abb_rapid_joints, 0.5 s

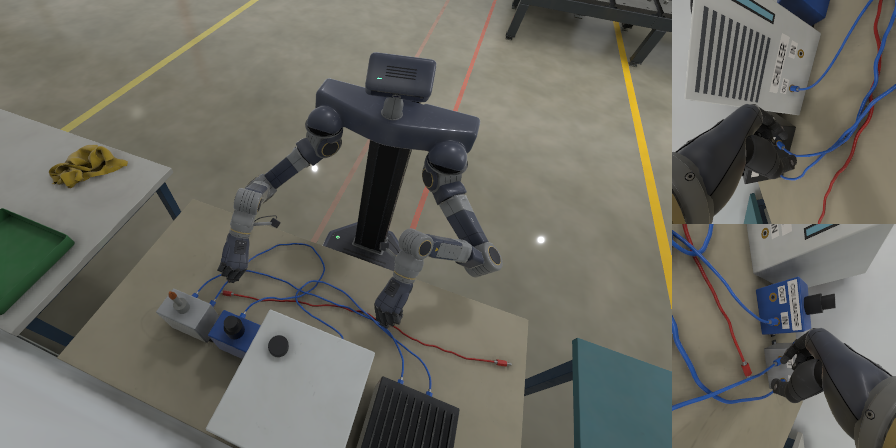R joints 42 59 -45 93 35 -84 -29, 609 -298 119, 33 -43 -84, 80 59 1, 16, tips 15 25 124, 15 68 125, 7 43 74, -10 40 66, -22 39 59. L joints 41 72 -60 102 42 -90 4, 564 204 135, 24 39 -89, -86 51 -2, 16, tips 15 -25 124, 15 -69 126, 6 -44 74, -10 -40 66, -21 -39 59. Torso joints 464. Base. Camera 945 148 1058, -55 -19 -81, -37 93 4
T_ROB_R: MoveAbsJ [42.4,59.5,-44.5,92.9,35.5,-83.8,-29.5], vmax, fine, tool0;
T_ROB_R: g_MoveTo 15.5;
T_ROB_R: Set_thumb [15.2,25.1,124.3];
T_ROB_R: Set_index [15.3,68.1,125.1];
T_ROB_R: Set_middle [6.7,43.1,74.2];
T_ROB_R: Set_ring [-10.1,40.0,65.8];
T_ROB_R: Set_little [-21.5,39.0,59.4];
T_ROB_L: MoveAbsJ [40.6,72.4,-60.4,102.3,41.6,-90.2,3.5], vmax, fine, tool0;
T_ROB_L: g_MoveTo 16.3;
T_ROB_L: Set_thumb [14.8,-25.1,124.3];
T_ROB_L: Set_index [15.4,-68.9,125.7];
T_ROB_L: Set_middle [6.2,-43.8,74.1];
T_ROB_L: Set_ring [-10.2,-40.1,65.9];
T_ROB_L: Set_little [-21.2,-39.0,59.3];
Set_torso [464.1];
Set_base [0.0,0.0,0.0];

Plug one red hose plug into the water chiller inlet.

T_ROB_R: MoveAbsJ [38.1,59.6,-47.0,92.7,27.9,-86.7,-16.8], vmax, fine, tool0;
T_ROB_R: g_MoveTo 15.3;
T_ROB_R: Set_thumb [15.4,25.0,124.3];
T_ROB_R: Set_index [15.2,67.8,125.1];
T_ROB_R: Set_middle [6.6,43.2,74.5];
T_ROB_R: Set_ring [-10.2,39.9,65.8];
T_ROB_R: Set_little [-21.3,39.1,59.2];
T_ROB_L: MoveAbsJ [55.6,69.4,-58.9,104.0,40.8,-91.4,1.8], vmax, fine, tool0;
T_ROB_L: g_MoveTo 16.5;
T_ROB_L: Set_thumb [14.6,-25.1,124.3];
T_ROB_L: Set_index [15.2,-68.1,125.7];
T_ROB_L: Set_middle [6.1,-44.1,73.5];
T_ROB_L: Set_ring [-10.3,-40.0,65.9];
T_ROB_L: Set_little [-21.6,-39.2,58.8];
